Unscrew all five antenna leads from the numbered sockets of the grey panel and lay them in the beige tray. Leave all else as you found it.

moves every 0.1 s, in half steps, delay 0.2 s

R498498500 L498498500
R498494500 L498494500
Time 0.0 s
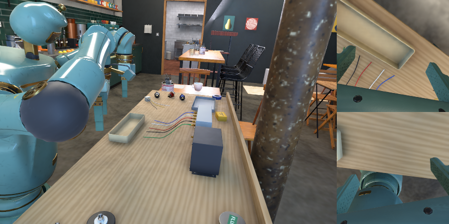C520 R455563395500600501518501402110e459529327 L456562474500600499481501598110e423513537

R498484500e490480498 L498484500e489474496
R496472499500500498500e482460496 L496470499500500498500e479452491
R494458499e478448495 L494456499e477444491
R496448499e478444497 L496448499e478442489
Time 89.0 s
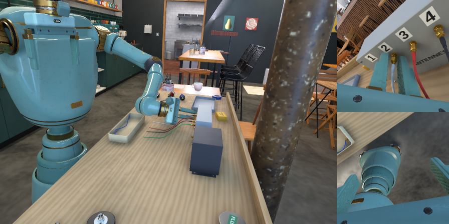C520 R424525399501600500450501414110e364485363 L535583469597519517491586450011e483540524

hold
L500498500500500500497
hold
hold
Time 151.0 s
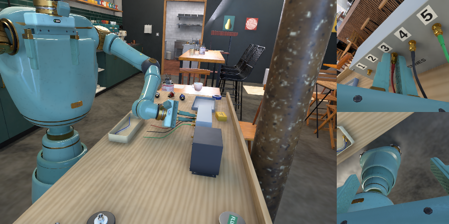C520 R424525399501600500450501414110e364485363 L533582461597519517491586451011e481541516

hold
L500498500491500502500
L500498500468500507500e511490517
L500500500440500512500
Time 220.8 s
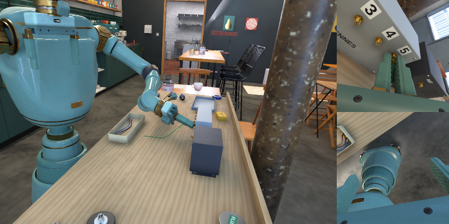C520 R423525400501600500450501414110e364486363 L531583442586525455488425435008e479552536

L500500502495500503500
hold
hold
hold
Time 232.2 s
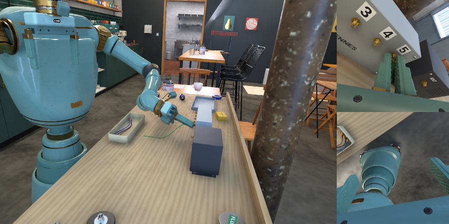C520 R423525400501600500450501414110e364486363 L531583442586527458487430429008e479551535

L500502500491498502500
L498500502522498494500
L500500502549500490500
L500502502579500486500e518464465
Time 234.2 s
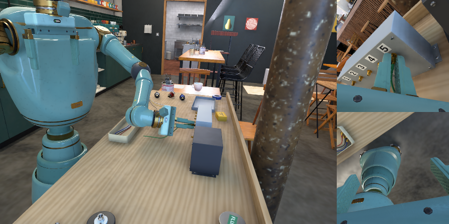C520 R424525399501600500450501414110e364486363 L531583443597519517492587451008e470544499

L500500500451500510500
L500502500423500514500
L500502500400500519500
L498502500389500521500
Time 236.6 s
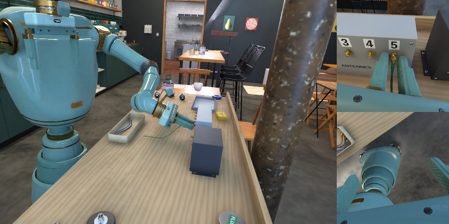C520 R424525399501600500450501414110e364485363 L531583443593536496483531407016e479543515

L498496502564500487495
L498498502534500493500
L498498502511500498497
L498498500500500500500
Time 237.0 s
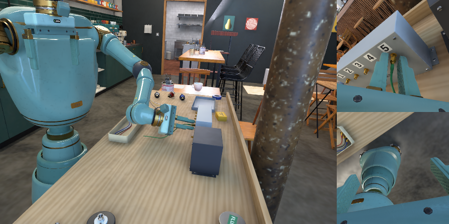C520 R424525399501600500450501414110e364485363 L531583443597521516491584446011e471543501

L498498502498500500497
hold
L500498502496500501500
L500500500477500503500
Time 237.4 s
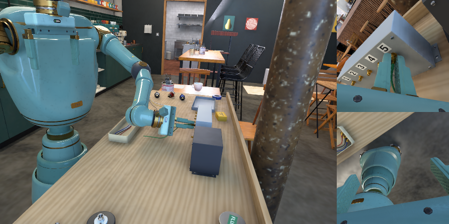C520 R424525399501600500450501414110e364485363 L530583443597519517491587451008e470543500

L500500500453500508500
L500502500423500514500e536494551
L500502500400500519500
L500502500389500523500
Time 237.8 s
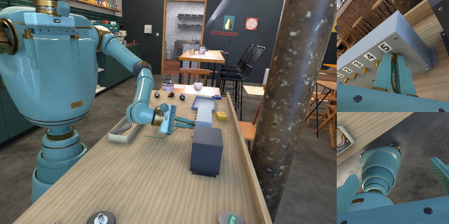C520 R424525399501600500450501414110e364485363 L530583443596525513489576436008e473543503

L500502500387500523500
L498502498387498521500
L498500498387498523500e506522575
L498498498389498523500
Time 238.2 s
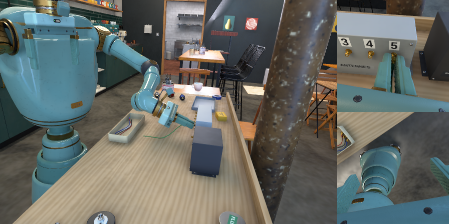C520 R423525400501600500450501414110e364486363 L531583443591538486482507402008e480544520

L498498498393498522500
L498498500412500518500
L500498500438500513508
L498498500465498509500e492512509
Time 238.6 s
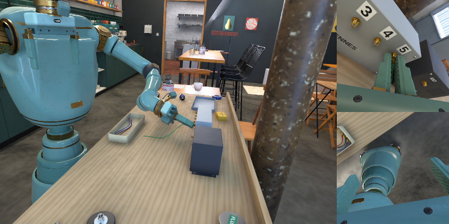C520 R424525400501600500450501414110e364486363 L531583442587527458487430430008e480550535

hold
L500500500
hold
hold
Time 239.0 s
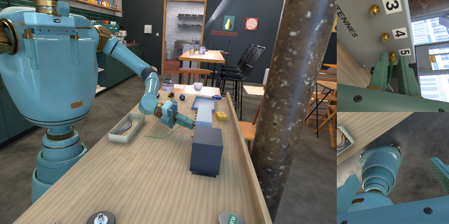C520 R424525399501600500450501414110e364485363 L531582442585518451492411454016e478554538

hold
hold
L500500502524500495500
L500502502551500491500
L500502502579500484500
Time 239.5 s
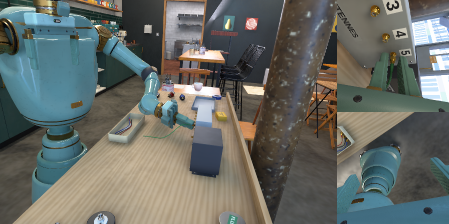C520 R424525399501600500450501414110e364486363 L531583442585519452492413452016e478554538

L500502502598500480500e516462446
L502500502609498480500
L500498502613498479500
L499498504613498479500
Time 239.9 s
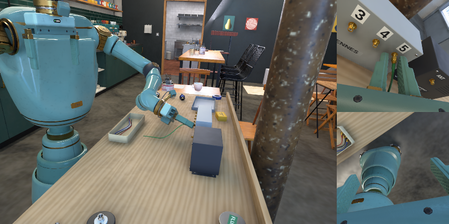C520 R424525399501600500450501414110e364485363 L531583443589534468484458411016e481548532

L499498504613498479500
L499498504613498477500e470488412
L498496502609500478500
L498494502590498482500
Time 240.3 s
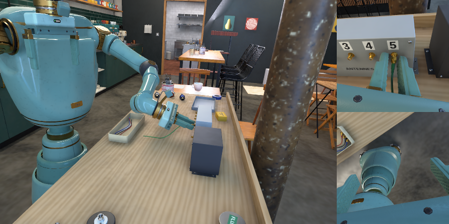C520 R424525399501600500450501414110e364486363 L531583443594533503485551415016e477543510

L498494502564498487495
L498496502534500495500
L498498502511500498497
L500500500
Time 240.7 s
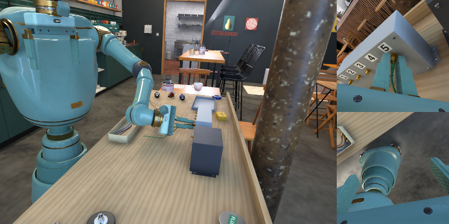C520 R424525399501600500450501414110e364486363 L530583443597519517491586449011e471543501

L500498502500500500497
L500498502500500500500
L500498502496500501500
L500500500474500505500
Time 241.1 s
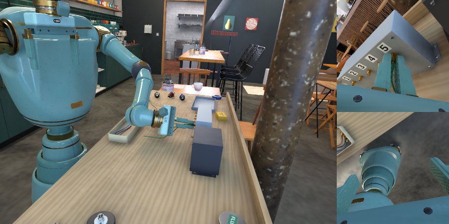C520 R424525399501600500450501414110e364486363 L530583443597519517491587451008e471543500

L500500500451500508500
L500502500423500514500
L500502500400500519500e538496570
L500502500389500521500
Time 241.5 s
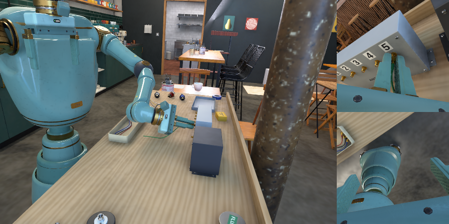C520 R424525399501600500450501414110e364486363 L530583443595529508487565425008e475543506

L500502500387500523500
L500502498389498521500
L500500498389498523500
L500500498389498523500e499528569
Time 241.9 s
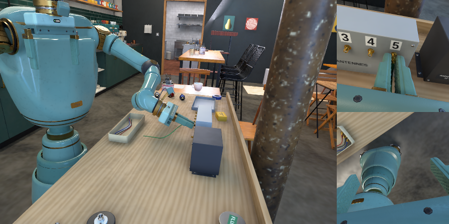C520 R423525400501600500450501414110e364485363 L530583443590537478482485403008e481545524

L500498498393498522500
L500498498410498519500
L500498500438498513508
L500498500468498507500
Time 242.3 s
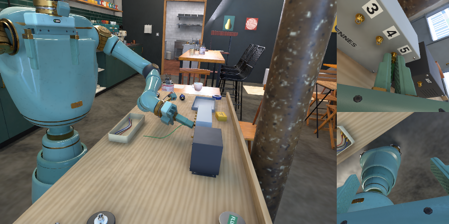C520 R423525400501600500450501414110e364486363 L531583442586524455488424436008e480550535

L500500500489500504500
L500500502
L500500502504500499500
L500502502524498495500
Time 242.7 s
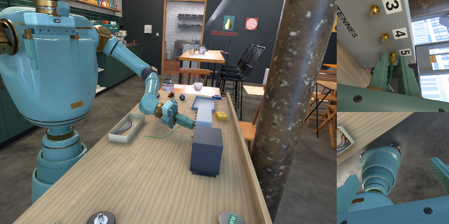C520 R424525399501600500450501414110e364486363 L531582442585518451492412454016e478554538

L498502500549498490500e514474481
L498502502577500486500
L500500502600500483500
L500502502611498479500
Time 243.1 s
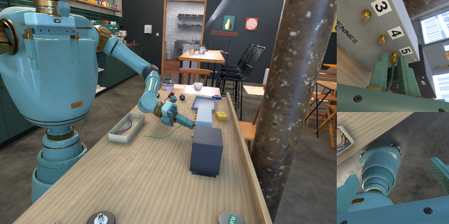C520 R424525399501600500450501414110e364486363 L531583442587525457488426433016e479551536

L500500502613498479500e499470420
L499498504613498479500
L499496504613498479500
L499496504613498479500
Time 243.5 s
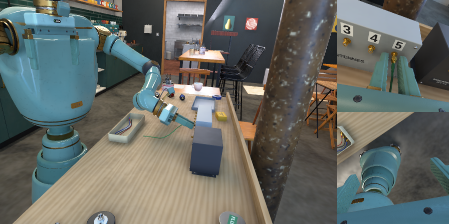C520 R424525399501600500450501414110e364486363 L531583443591538484483500401016e481544523

L498496502609498478500
L498496502590500482500
L498496502564500487495
L500498502534500493500
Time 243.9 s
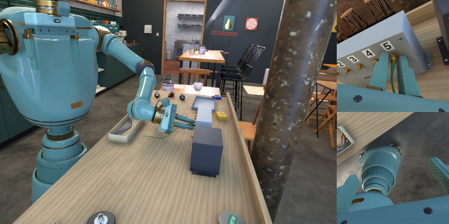C520 R424525399501600500450501414110e364486363 L530583443596526512489573433016e475543506

L498498500511500498497
hold
L498498502498500500497
hold
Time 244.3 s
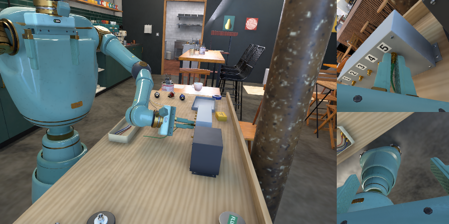C520 R424525399501600500450501414110e364486363 L530583444597519517491587451008e471543500

L498498502496500501500
L498498500476500505500e510492510
L498500500451500508500
L500502500423500514500
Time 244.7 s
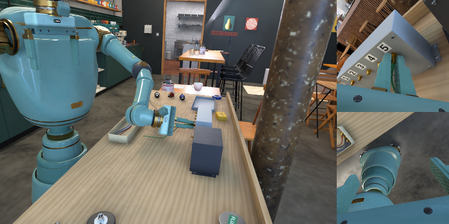C520 R424525399501600500450501414110e364486363 L530583443597520516491585448008e471543500

L500502500400500519500
L498502500389500521500e536504579
L498500498389498521500
L498500498389498523500
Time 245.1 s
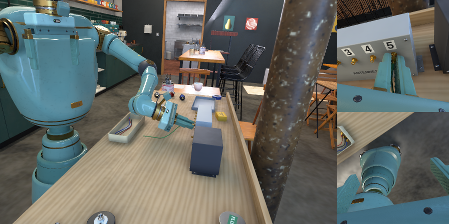C520 R424525399501600500450501414110e364485363 L530583443594535497483537409008e477542511

L498498498389498523500
L498498500387498523500e499530573
L498496500393498520500
L500496500410500518500
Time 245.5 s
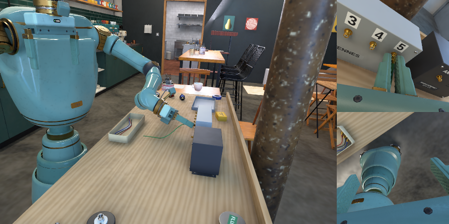C520 R424525400501600500450501414110e364486363 L531583442588534467484455412008e481546528

L500496500436500513508
L500498502468498507500
L500502502491498504500
hold
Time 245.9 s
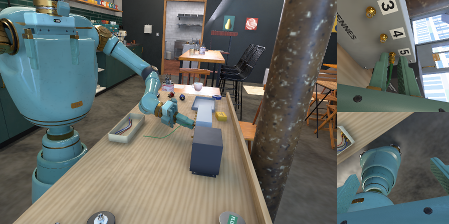C520 R424525399501600500450501414110e364486363 L531582442585518450491412453016e478553538

L498500502504498499500
L498500502524498495500
L500502502547500492500e516474481
L502502502577500486500
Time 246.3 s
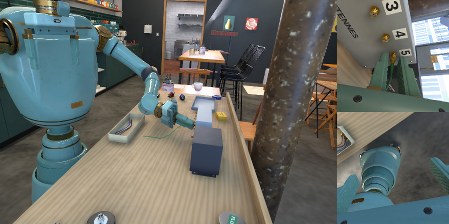C520 R424525399501600500450501414110e364486363 L531583442586519452491413451016e478554538

L500500502600500481500
L500500502611500479500
L500500502613498477500e497470420
L499500504615498478500
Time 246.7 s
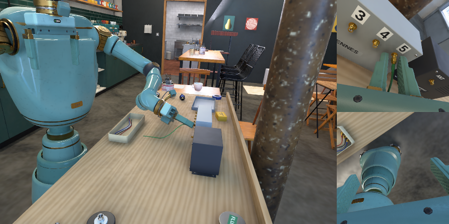C520 R424525399501600500450501414110e364486363 L531583443588534468484458411016e481547532

L499496504615498480500
L500496502613498479500
L498496502609498478500
L498496502588498482500
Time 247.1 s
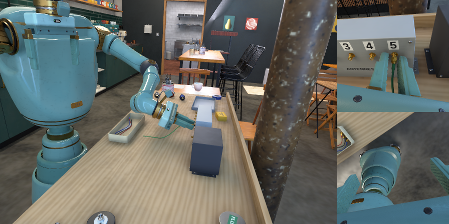C520 R424525399501600500450501414110e364485363 L531583443594535500484542411016e479542515

L498496502564498487500
L498498502534500493500
L498498502511500498500
hold
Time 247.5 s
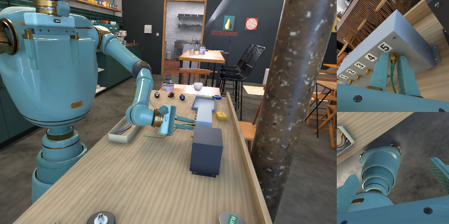C520 R424525399501600500450501414110e364485363 L530583444597519517492586449016e471543501

hold
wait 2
L500498500500500500495
hold
L498500500500500500497
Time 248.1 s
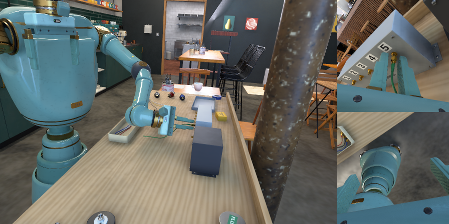C520 R424525399501600500450501414110e364485363 L530583444597519517492587451016e471543500

hold
L500498502500500500497
hold
L500498500487500503500e509492506
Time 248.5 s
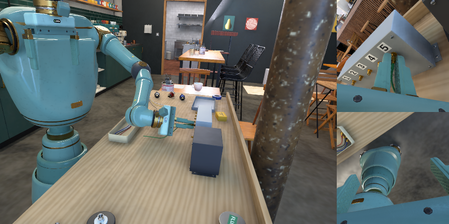C520 R424525399501600500450501414110e364485363 L530583443597519517492587451008e470543500

L500500500464500507500
L500500500436500511500
L500502500410500518500
L500502498393500520500
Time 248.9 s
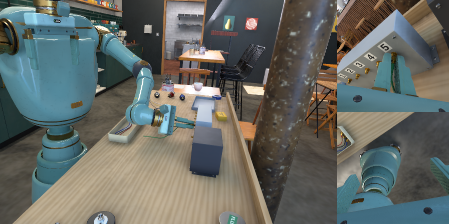C520 R424525399501600500450501414110e364486363 L530583443596523515490580441008e472542502

L500502498387500521500e533504583
L500500498385500522500
L498500498389498523500
L500498498389498523500
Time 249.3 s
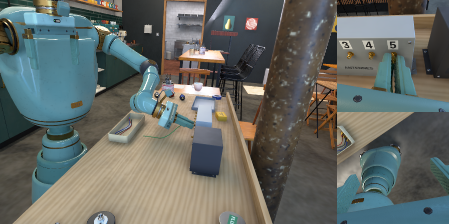C520 R423525400501600500450501414110e364486363 L530583443592537490483517403008e480543517

L498498498387498523500e492534566
L500498498402498520500
L500496498423498516500
L500498500450498512508
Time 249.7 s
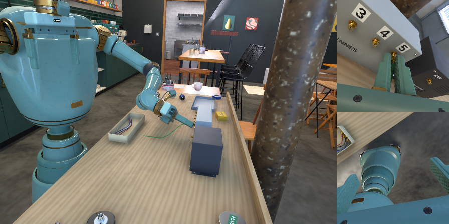C520 R423525400501600500450501414110e364486363 L530583442587529460486437424008e481548534

L500498500478498506500
hold
hold
L500502502513500497500
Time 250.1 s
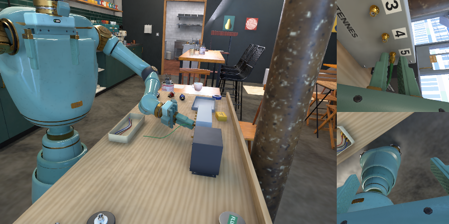C520 R424525399501600500450501414110e364486363 L531582442585518451492411454016e478553538

L500502502536500493500
L500500502564500489500e518468475
L500500502590500482500
L500500502607500478500
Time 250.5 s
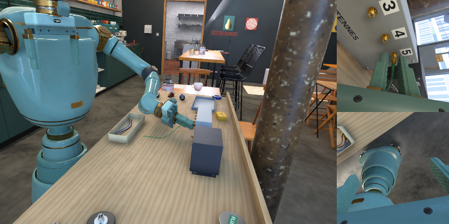C520 R424525399501600500450501414110e364486363 L531583442586522453490418444016e479552537

L500502502611498479500e504466425
L499500504613498479500
L499498504613498479500
L499496504613498479500
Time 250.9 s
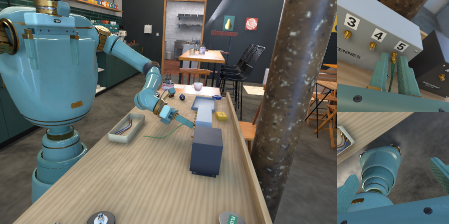C520 R424525399501600500450501414110e364486363 L531583443590537476483478404016e481544525

L498496502613498479500
L498496502600498481500
L498496502577500484500
L498496502549500490495
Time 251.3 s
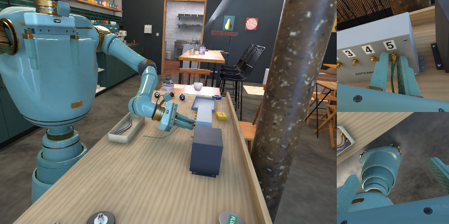C520 R424525399501600500450501414110e364485363 L530583443595531507486560421016e476542507

L498496502519500496500
L500500502504500499497
hold
L500498502500500500497
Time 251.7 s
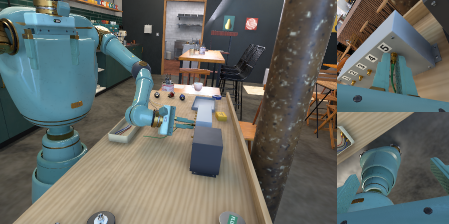C520 R424525399501600500450501414110e364486363 L530583443597519517491587451011e471543500

hold
L500498500487500503500e507492504
L500500500464500507500
L500502500432500512500
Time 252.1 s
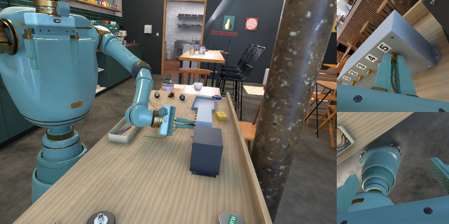C520 R424525399501600500450501414110e364486363 L530583443597519517491587451008e471543500

L500502500404500518500
L500502500387500523500
L500502498382500524500e534506587
L500502498382498524500
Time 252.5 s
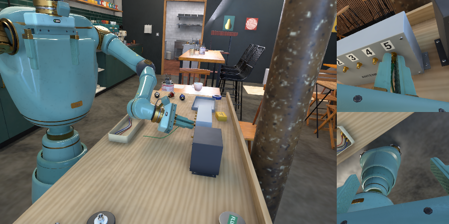C520 R424525399501600500450501414110e364485363 L530583443595532504485555418008e476542509

L500500498382498524500
L500500498382498524500e498530575
L500498498382498524500
L500498498397498523500
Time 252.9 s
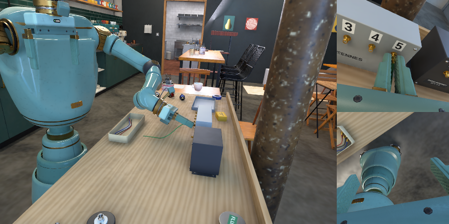C520 R423525400501600500450501414110e364486363 L530583443589536472483469406008e482545528

L500498498419498517500
L500498498446498511500e485524513
L498498500472498506500
L496498499489500504500
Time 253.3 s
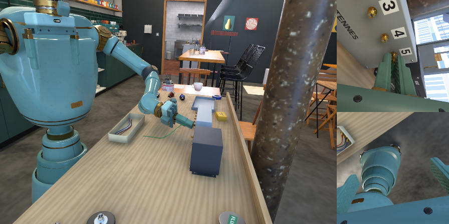C520 R424525400501600500450501414110e364486363 L530582442585517450491412454008e478553538

L494498501
L494498501
hold
hold
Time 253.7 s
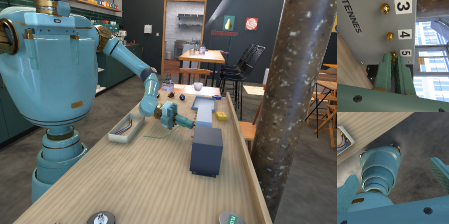C520 R424525399501600500450501414110e364486363 L530582442585513449494406467008e477555539

hold
L496500501
L491498502
L485494503506500499500
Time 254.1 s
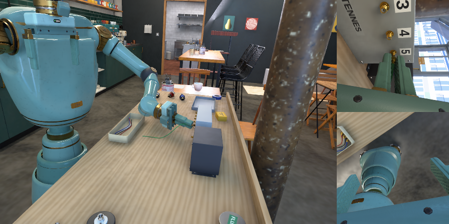C520 R424525399501600500450501414110e364486363 L530582442585513449494406466008e477555539

L481488504516500499500
L481476504541500499500
L485464505563502501500
L485452505575508504500e536436483
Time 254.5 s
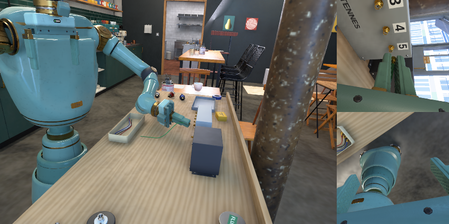C520 R424525399501600500450501414110e364486363 L526580443585521451494412453008e478553540

L480444506574512508500e538428477
L476438507573520514500
L472438508570530517500
L463446510564540516500
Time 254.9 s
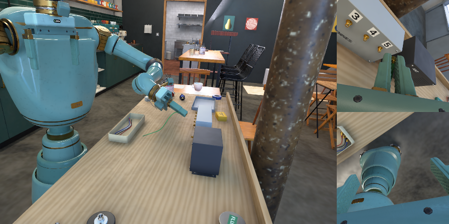C520 R424525399501600500450501414110e364486363 L522570444580545461492443418008e484543537

L454458513558548515500
L444470514551556511500
L435476517543562507500
L428482519536568504500
